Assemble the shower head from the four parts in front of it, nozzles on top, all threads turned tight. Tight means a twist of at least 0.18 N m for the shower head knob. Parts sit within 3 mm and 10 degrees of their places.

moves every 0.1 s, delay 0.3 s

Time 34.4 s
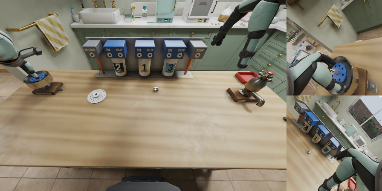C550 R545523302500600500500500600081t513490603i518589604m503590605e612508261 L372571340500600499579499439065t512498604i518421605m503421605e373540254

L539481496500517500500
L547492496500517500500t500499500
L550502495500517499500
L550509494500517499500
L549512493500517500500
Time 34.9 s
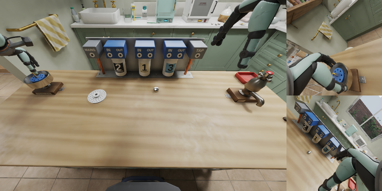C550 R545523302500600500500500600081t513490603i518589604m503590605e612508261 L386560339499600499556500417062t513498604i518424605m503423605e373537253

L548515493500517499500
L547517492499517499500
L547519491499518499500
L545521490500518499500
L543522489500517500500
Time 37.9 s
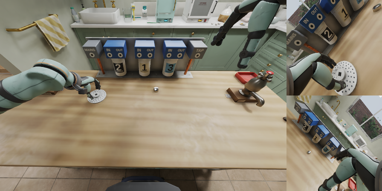C550 R545523302500600500500500600081t513490603i518589604m503590605e612508261 L440588328500600500482500402049t513492604i518431605m503429605e377555260

Lt500496500i500505500m500505500
Lt500496500i500505500m500505500
Lt500496500i500505500m500505500
Lt500496500i500505500m500505500
Lt500496500i500505500m500505500
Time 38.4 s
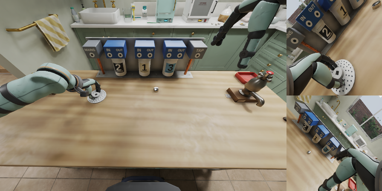C550 R545523302500600500500500600081t513490603i518589604m503590605e612508261 L440590328500600500482500402035t513485604i518439605m503437605e376556260

Lt500501500i499500500m500505500
Li500499500m500505500
Lm500505500
Lt500494499i500504499m500501499
Lt501487498i500508498m500501499
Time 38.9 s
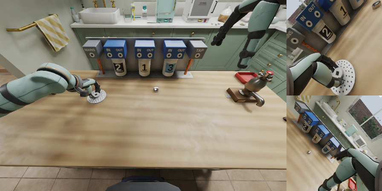C550 R545523302500600500500500600081t513490603i518589604m503590605e612508261 L440590328500600500482500402029t513484605i518441605m503444606e377555260

Lt500488498
Lm500502499
Lt501489498i499508499m500504499
L500497499t501487497i499509498m501504498
L499492499500497500500
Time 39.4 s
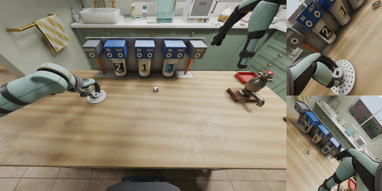C550 R545523302500600500500500600081t513490603i518589604m503590605e612508261 L440590328500600500482500402026t512482604i518443605m503444605e376556260

L497486500500493500500t501486497i500510497m500505498
L492479501500490500500
L485473502500487501500
L475470503499485501500
L467469505500485500500
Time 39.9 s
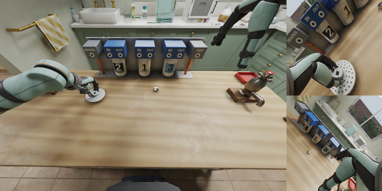C550 R545523302500600500500500600081t513490603i518589604m503590605e612508261 L438585329500600500491500400025t512482604i518444605m503445605e377552261

L462471506500485500500
L459474506500485500500
L457477507500485500500t502485497i499510497m501504499
L457479507500485501500
L456482507500485501500t503483496i499511497m501505499
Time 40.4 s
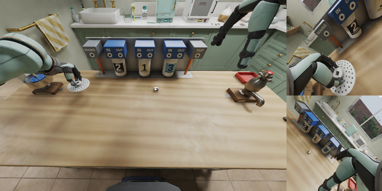C550 R545523302500600500499500600081t513490603i518589604m503590605e612508261 L420570332500600499519499402025t512482604i519444605m503445605e374541256

L455484508501485500500t503481495i499512496m500506498
L455485507501485501500t503480495i499513496
L455487507500486501500
L454489508500486501500
L455492507500485501500
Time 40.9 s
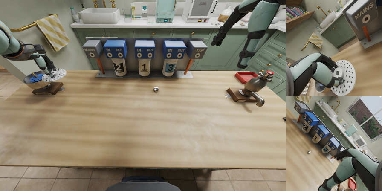C550 R545523302500600500499500600081t513490603i518589604m503590605e612508261 L395561337501600500546499411025t513482604i519444605m503445605e372536251

L462496506500485501500
L471500505501486501500
L483503503501490501500
L493504500500494501500
L499502499500497501500t502483496i498511497m501505499
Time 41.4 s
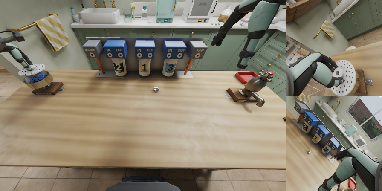C550 R545523302500600500500500600081t513490603i518589604m503590605e612508261 L373558341501600500568499427025t513482604i519444605m503445605e373536253

Lt502486497i499509498m501504499
hold
Lt501486497
Li499510497
hold
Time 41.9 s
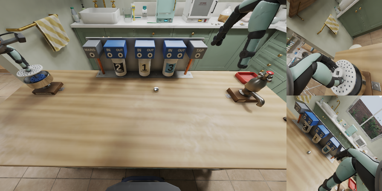C550 R545523302500600500500500600081t513490603i518589604m503590605e612508261 L371560341500600500572500431025t514482604i518443606m504445606e373536254

hold
hold
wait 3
L501499498500499500500
L500501498501497500500
L499503498501497500500
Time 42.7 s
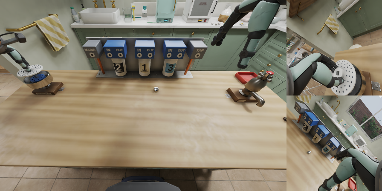C550 R545523302500600500500500600081t513490603i518589604m503590605e612508261 L371560341500600500572500431025t513482604i518443605m504445606e374536254

L499503498500498500500
L500503498
L501504499
L501504499
L501503499
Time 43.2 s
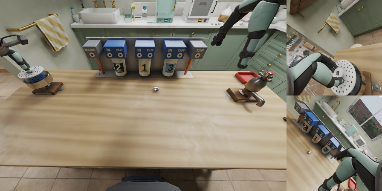C550 R545523302500600500500500600081t513490603i518589604m503590605e612508261 L371562341500600500575500434025t513482604i518443605m504445606e373537253

L501503498
L501504498
L500504499
L500503499
L501504499
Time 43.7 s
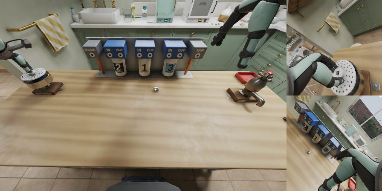C550 R545523302500600500500500600081t513490603i518589604m503590605e612508261 L371565341500600500575500434025t513482604i518443605m504445606e373538253

L501503499
L501503499
L501503498
L501503498
L501501499
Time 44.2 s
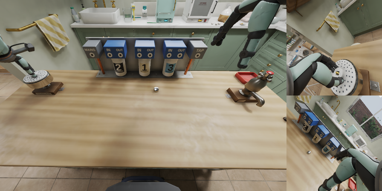C550 R545523302500600500500500600081t513490603i518589604m503590605e612508261 L371568341500600500575500434025t513482604i518443605m504445606e373539253

hold
Lt500484496i499511497
Lt501482496i499512497m500505498
Lt501487497i500509497m500504498
Lt500496500i500503500m500501500
L501498499t500501500i500499500m500499500
Lt500502500i500498500m500498500
L501497499t500502500i500498500m500498500
Lt500502500i500498500m500497500
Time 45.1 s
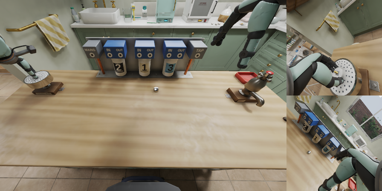C550 R545523302500600500500500600081t513490603i518589604m503590605e612508261 L371569341500600500575500434028t513483605i518442606m503444606e373539253

L500495499t500505500i500494500m500492500
L501489498500502500500t500506500i500492500m500491500
L503482498500504500500t500503500
L508475499500506500500
L517470499500508500500
L531470498500508500500
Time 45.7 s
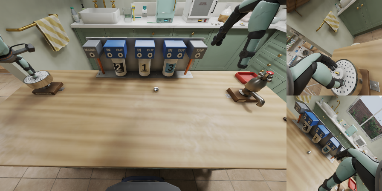C550 R545523302500600500500500600081t513490603i518589604m503590605e612508261 L371567341500600500574500433039t513488605i518436606m503436606e373538252

L543474498500508500500
L550481498500508500500
L553488498500508500500
L553495498500508500500
L553499498500508500500
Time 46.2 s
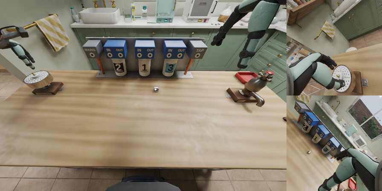C550 R545523302500600500500500600081t513490603i518589604m503590605e612508261 L386553341500600500563500422043t513489605i518433606m503433606e376535257

L553501498500508499500
L553503498500509499500
L553505498500509500500e518507524
L553506498500508500500
L553508498500508499500
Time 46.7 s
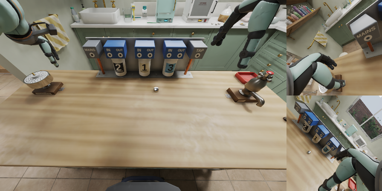C550 R545523302500600500500500600081t513490603i518589604m503590605e612508261 L415552340500600500551500414043t513489605i518433606m503433606e382534267

L553510498500508499500
L551510498500508499500
L551510498500508500500
L551512498500508500500e531511523
L551512498500509499500e533514522
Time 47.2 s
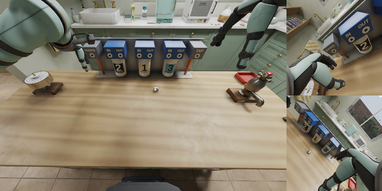C550 R545523302500600500500500600081t513490603i518589604m503590605e612508261 L444557340500600500537500407043t513489605i518433606m503433606e394537280

L551514498500509499500e534514520
L550514498500508499500e535513518
L550515497500508499500e536514515
L549516497501508500500e537516513
L549517497501508500500
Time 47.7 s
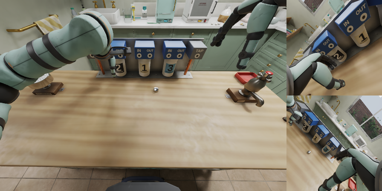C550 R545523302500600500500500600081t513490603i518589604m503590605e612508261 L472565340500600500521500402043t513489605i518433606m503433606e412542291

L549518498500508499500
L548518499500508499500
L545519498501509499500
L538518498501509499500
L528514498501508499500
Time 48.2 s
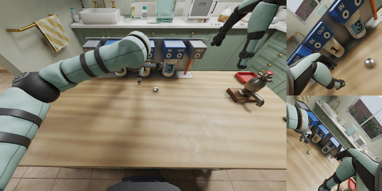C550 R545523302500600500500500600081t513490603i518589604m503590605e612508261 L499575339499600499507500400043t513489605i518433606m503433606e433549297

L517508498500505499500
L508504499500503499500
L502501499
hold
L499498499
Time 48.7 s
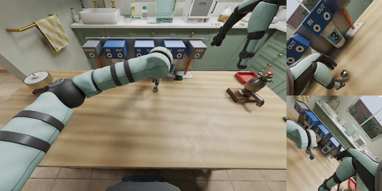C550 R545523302500600500500500600081t513490603i518589604m503590605e612508261 L516583339500600500494500400043t513489605i518433606m503433606e443554297

hold
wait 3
L498498499
L497499499
L497499499
hold
